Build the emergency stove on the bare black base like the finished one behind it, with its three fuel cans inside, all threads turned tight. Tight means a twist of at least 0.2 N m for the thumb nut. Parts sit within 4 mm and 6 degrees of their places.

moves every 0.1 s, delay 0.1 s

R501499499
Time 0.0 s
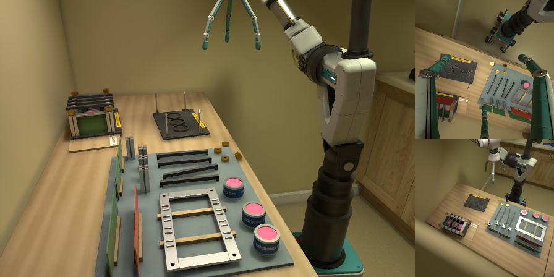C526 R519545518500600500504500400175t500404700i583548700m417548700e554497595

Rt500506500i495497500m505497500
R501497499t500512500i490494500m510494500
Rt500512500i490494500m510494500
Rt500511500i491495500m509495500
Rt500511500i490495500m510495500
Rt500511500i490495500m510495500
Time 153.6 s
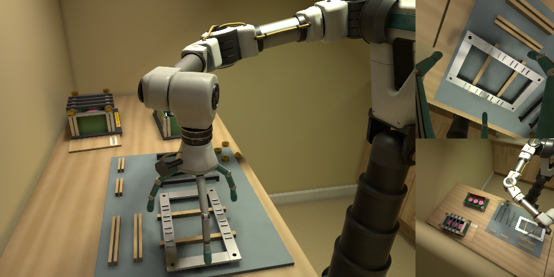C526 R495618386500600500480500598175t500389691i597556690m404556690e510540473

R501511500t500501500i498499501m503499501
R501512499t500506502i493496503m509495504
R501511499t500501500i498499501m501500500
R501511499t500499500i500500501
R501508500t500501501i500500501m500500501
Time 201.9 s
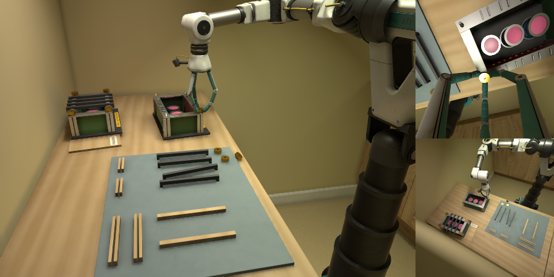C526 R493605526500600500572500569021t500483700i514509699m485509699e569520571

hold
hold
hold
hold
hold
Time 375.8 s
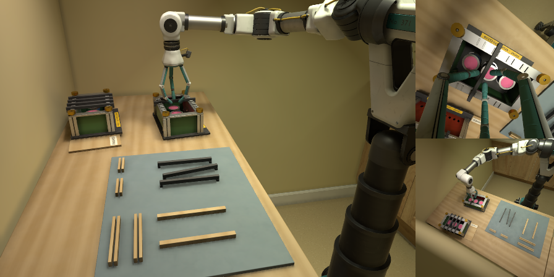C526 R468605551501600504527504404030t500478699i518510699m481511699e556534564

R503470487
R506469473
R510478451
R513490434499501500500
R515501422499502500500
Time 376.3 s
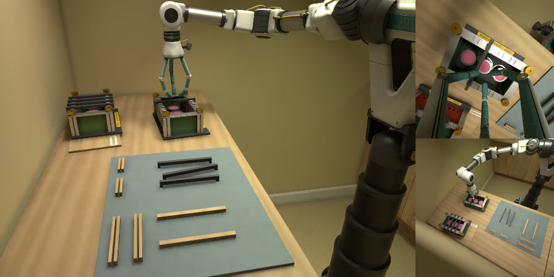C526 R470596541501600504527504404030t500478699i518510699m481511699e555533563

R516509417498503500500
R517513415498503500500
R517515414498503500500
R517515415
R517514415498502500500
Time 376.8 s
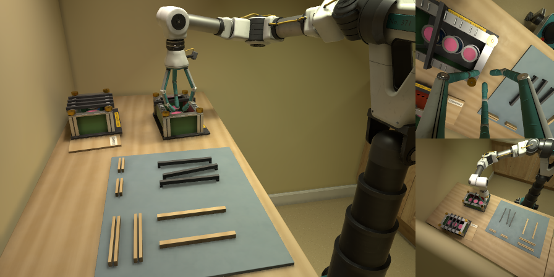C526 R476600507500600502523502403030t500478699i518510699m481511699e546543554

R517514415498503501500
R516514416
R515517423
R513520433499501500500
R510521454
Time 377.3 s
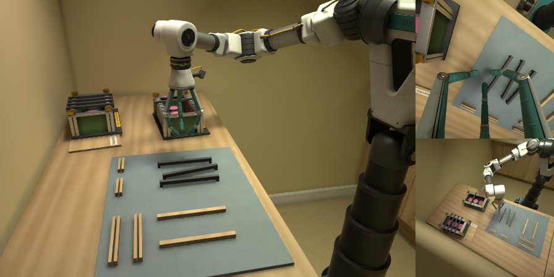C526 R481606475500600501520501402030t500478699i518510699m481511699e537552542

R506520473
R504514489
hold
hold
hold
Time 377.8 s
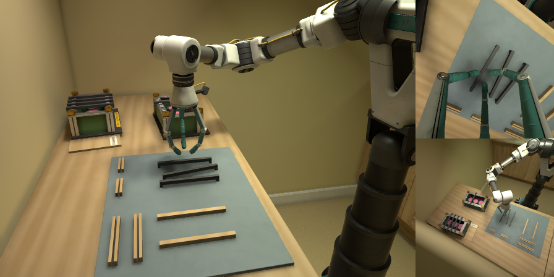C526 R483614463500600500520500402030t500478699i518510699m481511699e534558534

hold
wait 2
R501505499
R501512499
R501519499
R501522499500501500500t500502500i498499500m501499500
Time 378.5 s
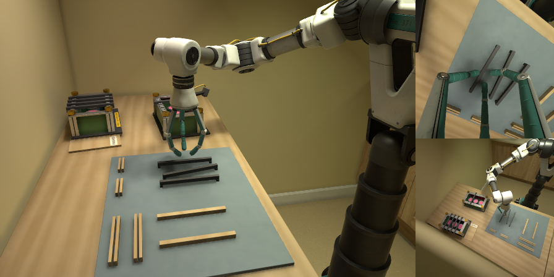C526 R483617463500600500520500402030t500478699i518510699m481511699e535559534

R501521500t500505500i496498500m503498500
R501516500
R501509500t500505500i496498500m503498500
Rt500505500i496498500m503498500
Rt500505500i496498500m503498500
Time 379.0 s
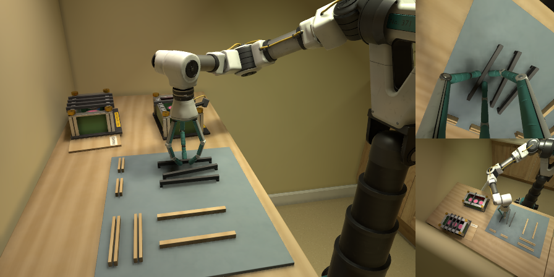C526 R483624463500600500519500402021t500484699i514508699m484509699e536561534

Rt500499500i496498500m503498500
R501499499i501500500m503498501
Ri501500500m504498500
Rm504498500
Rm505497500
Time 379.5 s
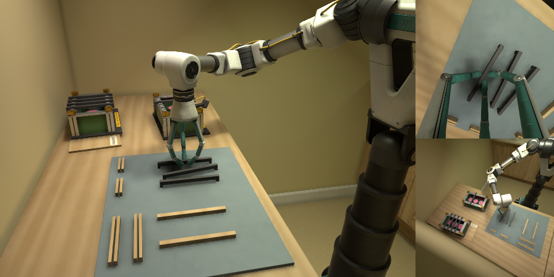C526 R483624463500600500519500402015t500484700i512507699m489506700e536561534

hold
Rm504497500
Rt500502500i499499500m502499499
Rt500511496i488492495m512493494
Rt500520492i477486489m522486488
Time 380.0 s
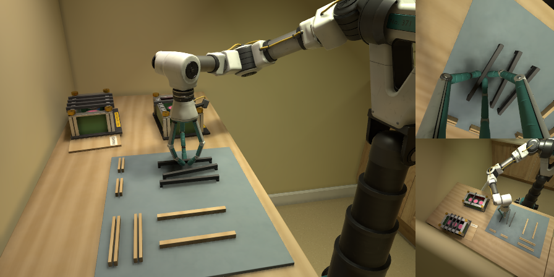C526 R483624463500600500519500402009t500485699i509505699m495505699e536561534

Rt500525489i472484485m527482484
Ri477485488m524481486
Rt500523491i475485487
R501496499m523480486
R501489500
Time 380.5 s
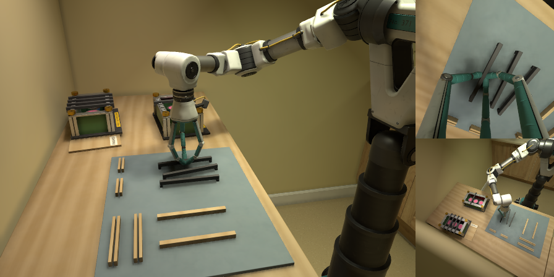C526 R483624463500600500519500402004t500487698i506504697m498505698e536561534

R501478502
R499463511t500522491m522479486
R497451522500499500500
R494446540
R491449556500498500500
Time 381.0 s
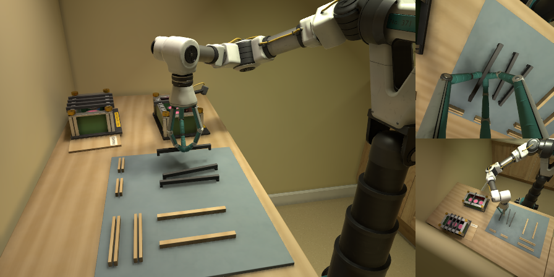C526 R482612468500600500520500402003t500487698i505504697m498504698e535557537

R489456570500498500500
R487465577500497500500
R486473581500497500500m521478486
R486480583501497500500
R486485584501497500500
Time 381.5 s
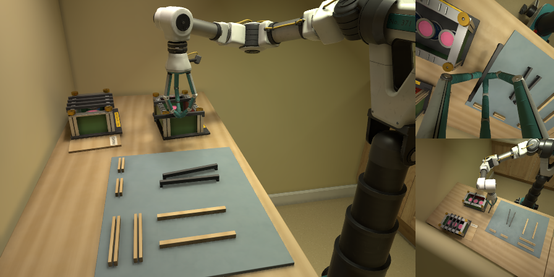C526 R477597498500600499523499403003t500487698i505504697m497504698e543544552

R486488584501497500500
R486489584501497500500
R486491585501497501500
R486493585501497501500
R487497583501497501500m521478486
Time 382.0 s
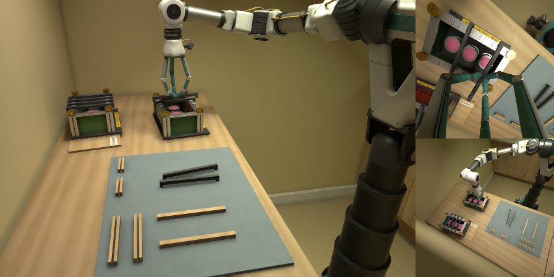C526 R470593537500600500528500404003t500487698i505504697m497503698e555533563

R489507573
R491516560
R495522538t501523491m520477486
R498522520
R500515507
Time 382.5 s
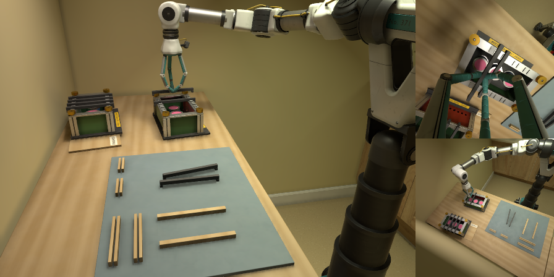C526 R466599560500600500529500404003t500486698i504503697m497503698e556532564

hold
hold
hold
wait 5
Rt501524491m520477487
R502497499
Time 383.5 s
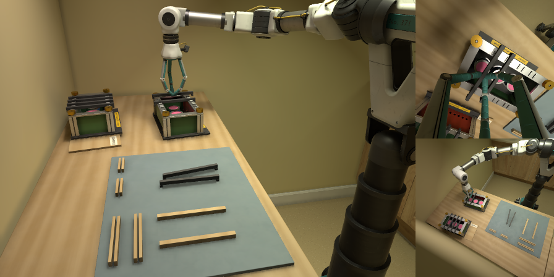C526 R466602561500600501529501404003t500486698i504503697m496503698e556533564

hold
hold
R502498498500498500500
R502500498500496500500
R502502498500495500500
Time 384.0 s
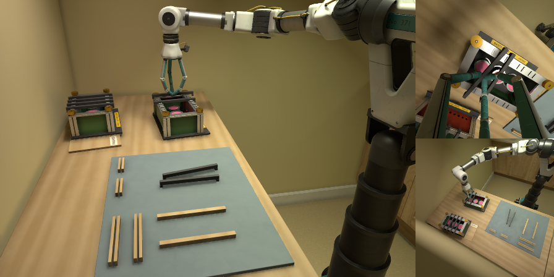C526 R466602561500600501530501405003t500486698i502503696m495502698e556533564

R502503498
R502504499
R502504499t501524490i481486489m524479485
R502504499
R502504499
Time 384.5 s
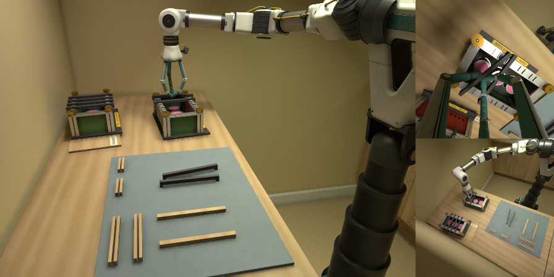C526 R466604561500600500534500406004t500486698i499504695m493501699e556533564

R502504499t500513496i491493496m513490494
Rt500501500i500500501m500500501
R502498499t500499500i501501500m499501500
Rt500499500i502501500m499501500
Rt500498500m499500499
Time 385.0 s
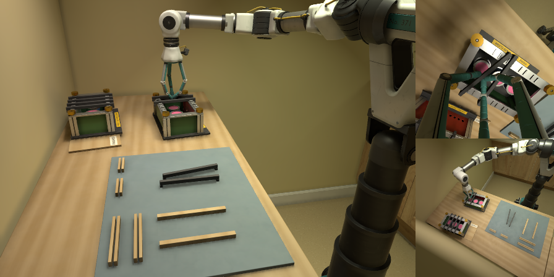C526 R466605561500600501534501406008t500483699i500505696m490502700e556534564

Rt500498500i502500500m499501499
Rt500492500i512504502m492506499
Ri517506503m491508500
Rt500495500i515505503
Rt500501501i508502502
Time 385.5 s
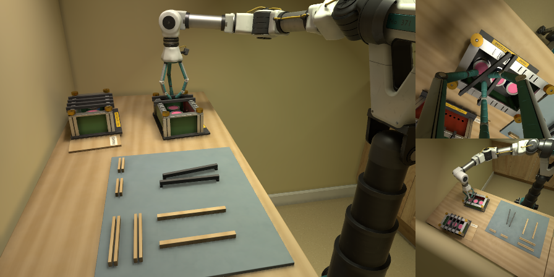C526 R466605561500600500534500406030t500475699i516511698m482509699e556534564

Rt500503501
Rm500501500
Rt500502500
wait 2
R499499499501518499500
R497499499502533498500
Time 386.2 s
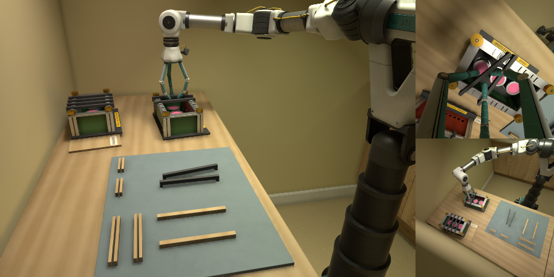C526 R466605561500600501533500406030t500478700i518511699m481511699e556534563

R497499499502532498500
Rt500503500i498499500m502499500
Rt500505500i496498500m504498500
R502498499500502500500t500505500m504498500
R502498499500501500500t500505500i496498500m504498500
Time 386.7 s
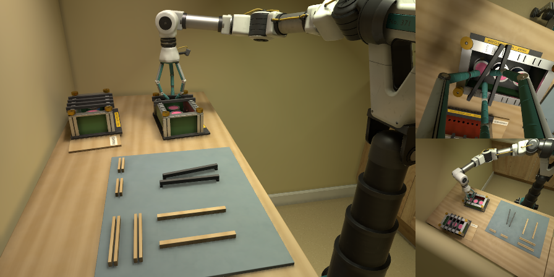C526 R465605561503600502503502400026t500481700i517510699m483510699e553535562

Rt500505500i496498500m504498500
Rt500505500i496498500m504498500
Rt500500499i496497500m504498500
Ri496497500m504497500
Rt500499500i496497500m500499500
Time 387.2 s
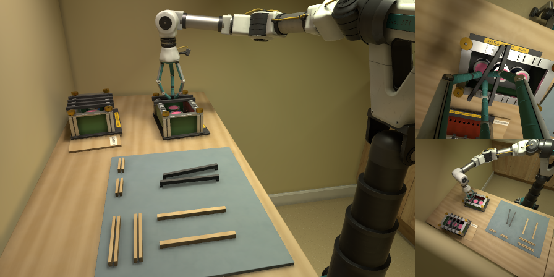C526 R465605561503600502502502400014t500486700i511507700m489507700e553535562

Ri496497500m499500500
Rt500499500i496497500
Ri495496500
Ri495496500
Rt500507498i493495496m507496497
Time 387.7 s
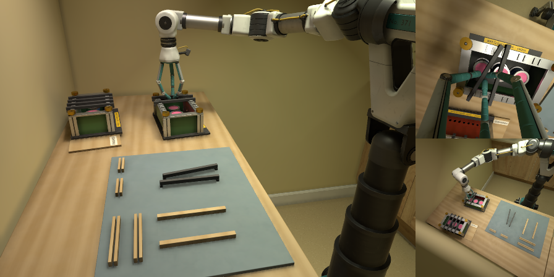C526 R465605561503600502502502400012t500483700i506504700m489507700e553535561

Rt500517495i484489491m519489492
Rt500525490i475484484m528484486
Rt500525490i474482484m527484486
hold
Ri475481485
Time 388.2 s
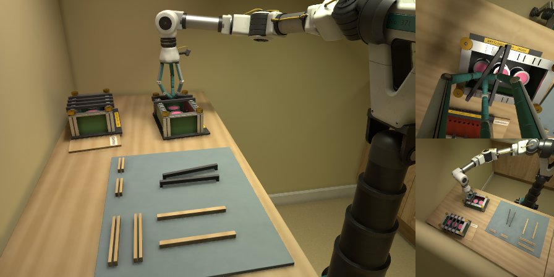C526 R465605561503600502502502400003t500487698i502504698m494504698e553535562

hold
hold
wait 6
Ri476480485
R502496499
R502492499
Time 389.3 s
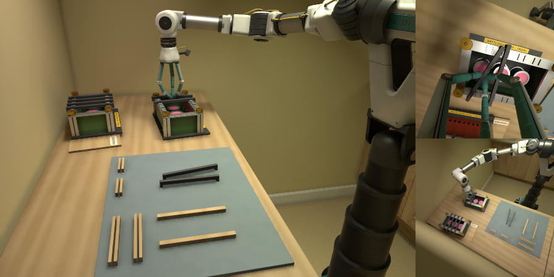C526 R465605561503600502502502400003t500487698i502504698m495504698e553535562

R502489499
R501487499
R501489499
R502492499
R502495499
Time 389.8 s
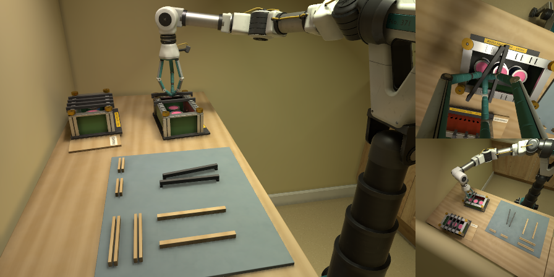C526 R465602561503600502502502400003t500487698i502504698m495504698e553534562

hold
hold
hold
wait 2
R505500500499483503500i477479485
R508501501499468504500
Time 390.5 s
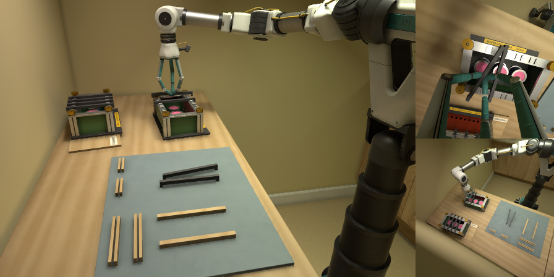C526 R465601561503600502503502400003t500487698i502504698m495504698e553534562

R508500502499469504500
R506499500
hold
hold
hold
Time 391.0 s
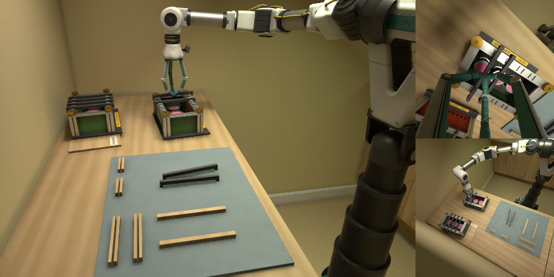C526 R466602561498600501532501405003t500487698i502504698m495504697e558532565

hold
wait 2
R501498499
R501499499
R500501499501500499500
R501503499
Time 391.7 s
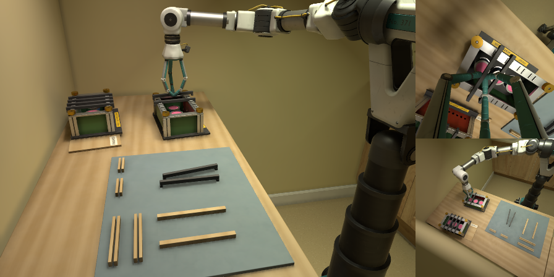C526 R466602561498600501532501405003t500487698i502504698m495504697e558532565

R501504498
R501504499
R502504499
R502505499
R502504499t500513496i488489494m513492494
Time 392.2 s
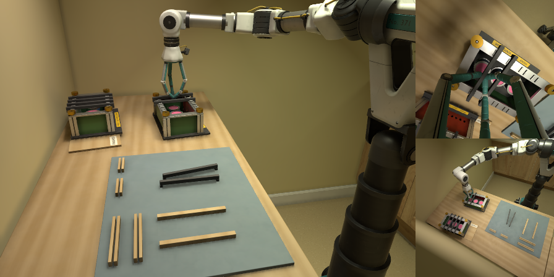C526 R466605561499600501532502405003t500487698i502504698m495504697e557533564

Rt500501500i500500501m500500501
R502498499t500499500i501500500m499500500
Rt500499500i501500500m499500500
Rt500498500i502500499m499500499
Rt500498499i502501499m498501499
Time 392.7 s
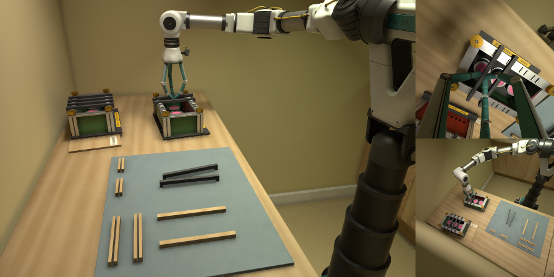C526 R466605561499600501532502405008t500484699i504505699m493505698e557533564

Rt500491500i512505500m491504501
Ri515506500m490505501
Rt500495501i511505501
Rt500500501m496502501
Rt500503501i501500501
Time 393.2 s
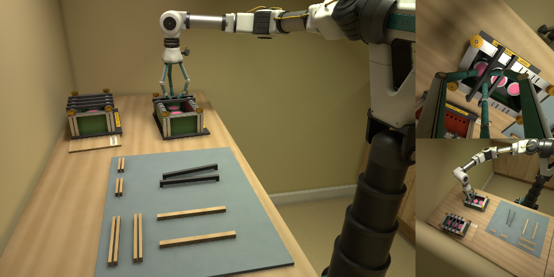C526 R466605561499600501532502405031t500476699i518511699m483510699e557533564

Ri500499500
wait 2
Rt500503500i498499500m501499500
Rt500506500i496498500m504497500
Rt500506500i496498500m504497500
Rt500506500i496497500m504497500
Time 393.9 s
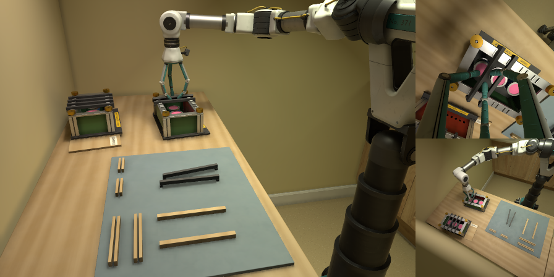C526 R466605561499600501532502405026t500481700i517510700m483510700e557533564

Rt500506500i496497500m505497500
Rt500502499i496497500
Ri495497500m505498500
Ri495497499m500500499
Ri495497500m499500500
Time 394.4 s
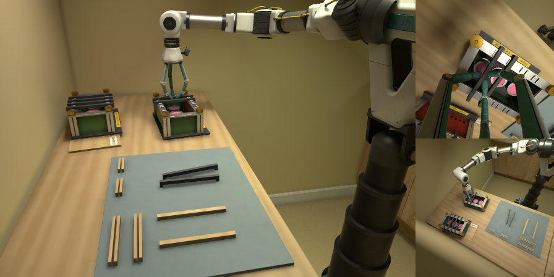C526 R466605561499600501532502405014t500486700i512507700m489507700e557533564

Ri495497500
Rt500501500i495496500
Ri494496499
Rt500504499i495495497m505497498
Rt500510496i489492494m512493495
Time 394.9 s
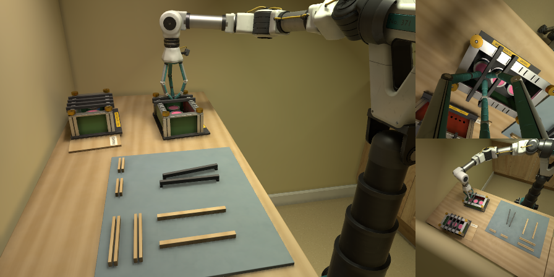C526 R466605561499600501532502405011t500485700i505505700m488507700e557533564

Rt500515494i484489491m517490492
Ri485489492m514492494
Rm512492495
Ri486488493
Rt500513496i487488493m513492495
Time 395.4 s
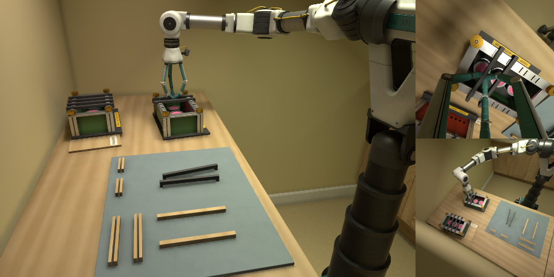C526 R466606561499600501532502405005t500487699i503505699m494505698e557533564

hold
hold
Rt500508498i492493496m508495497
Rt500502499i498499499m501499499
Rt500499500i501501500m499501500
Ri501501500m498501500
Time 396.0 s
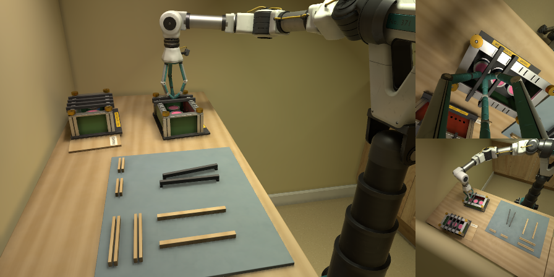C526 R466605561499600501532502405008t500485699i504506699m493506698e557533564

Rt500498500i502501500m498501500
Rt500498500i502501500m498501500
Rt500492500i511504500m493504501
Rt500493500i513505500m492504501
Rt500496500i511504500m492503501
Rt500501500
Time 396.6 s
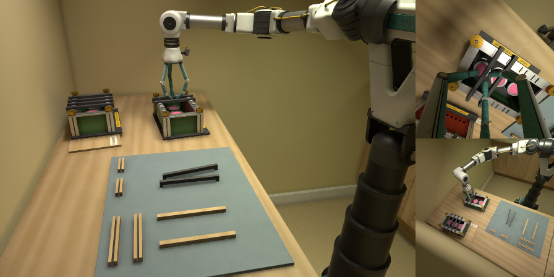C526 R466605561499600501532502405027t500477699i515510699m485510699e557533564

hold
hold
R502489498
R502479496i500499500
R504470487
R507468475
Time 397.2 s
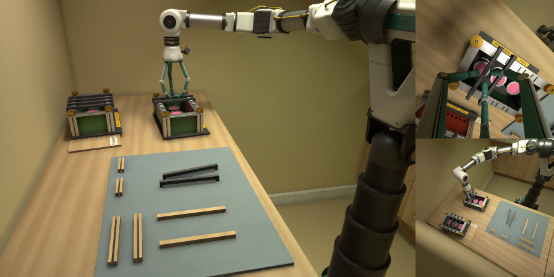C526 R466603561499600501532502405029t500479699i518511699m482510699e557533564

R510475455
R514486438
R517497425
R518505420499499500500
R519509418
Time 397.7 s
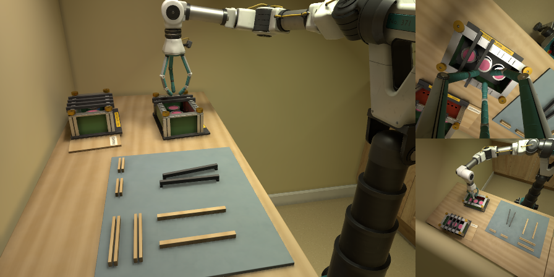C526 R470595539499600502532502405029t500479699i518511699m482510699e556533564

R519511417499499499500
R519511417499499499500
R518511417
R518511418499499500500
R519510418499499500500
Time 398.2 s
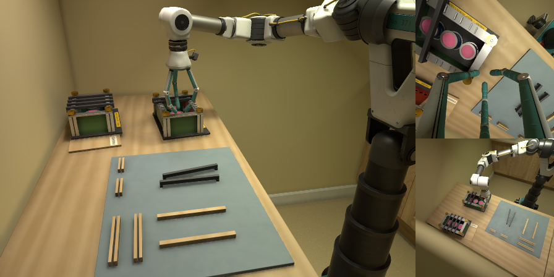C526 R477600508499600501533502406029t500479699i518511699m482510699e549540558

R519510418
R519511418499499499500
R518510417e469517459
R518512419e470513458
R516513426499499500500e472505462
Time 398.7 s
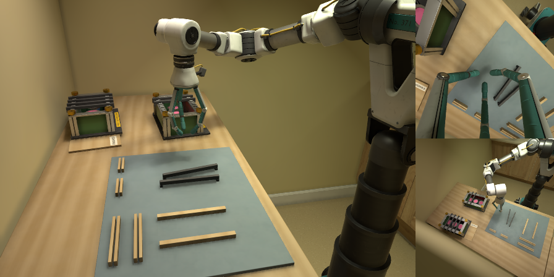C526 R484605474500600501535501406029t500479699i518511699m482510699e537551542

R515517438e479507466
R510519458e488507477
R507519476
R504514490
hold
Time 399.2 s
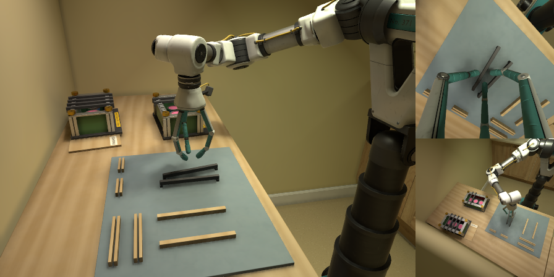C526 R489613450500600500535500406029t500479699i518511699m482510699e528555528

hold
R501499499
hold
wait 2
R501505499
R500511500
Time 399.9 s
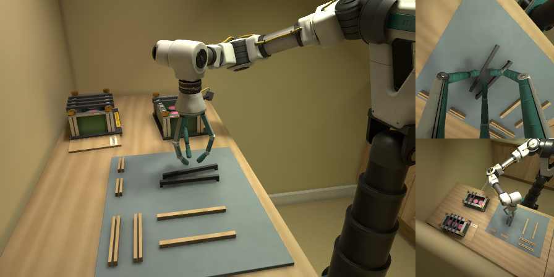C526 R489614450500600500535500406029t500479699i518511699m482510699e528555528

R500519500
R501523500t500502500i499499500m502499500
R502521499t500504500i497498500m504498500
R502516499
R501509499t500504500i497498500m504498500
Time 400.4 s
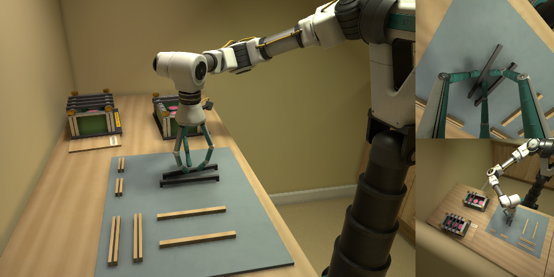C526 R489622450500600500535500406024t500482699i516509699m485509699e530558528

Rt500504500i497498500m504498500
Rt500504500i497498500
Rt500499500i497498500m504498500
Ri497498500m504498500
Rt500498500i497498500m504497500
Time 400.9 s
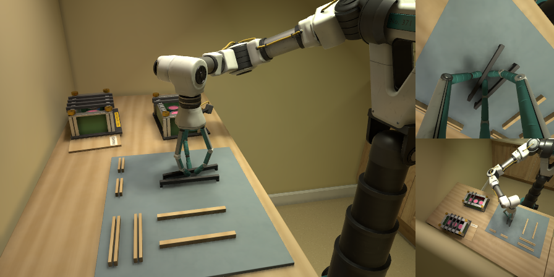C526 R489624450500600500535500406015t500484699i512507699m490507699e530559528

Ri497498500m504497500
Ri497498500m504497500
Ri496498500m500499500
Rm499500500
R501499500i496498500
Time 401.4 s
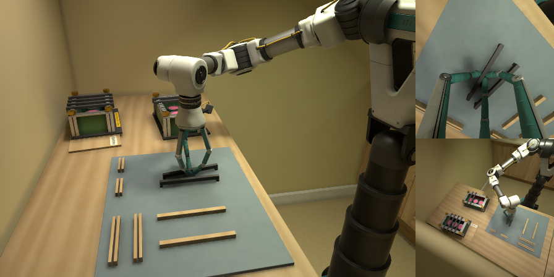C526 R489624450500600500535500406010t500483699i507504699m493504700e530559528

Ri496498500
Ri496497500
R501499500t500504499i496497498m506496498
Rt500514495i485490492m517490492
Rt500522491i475485485m527484485
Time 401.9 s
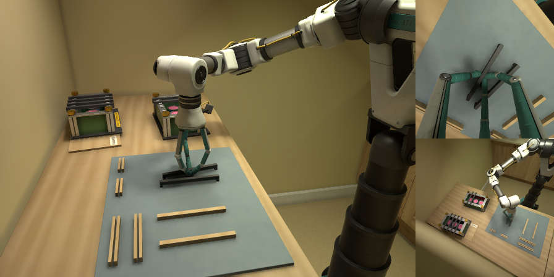C526 R489624450500600500535500406005t500484699i504503699m495503699e530559528

Rt500524490i472483483m529483483
R501493500t500523491m528483484
R501484501
R499471508
R497460520
